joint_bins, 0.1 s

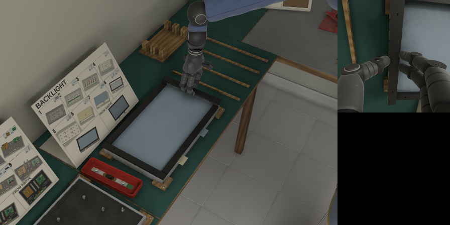R joints 83 43 -103 82 -69 0 39, 837 -336 78, -1 7 -100, -1 100 7, 18, tips 0 -20 176, 15 20 178, -15 21 178. Torso joints 817. Base. Camera 233 793 1304, 36 -57 -74, -84 -54 0

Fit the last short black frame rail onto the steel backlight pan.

126 129 129 128 130 129 130 4 128 128 128 128 128 128 128 128 128 128 128 128 128
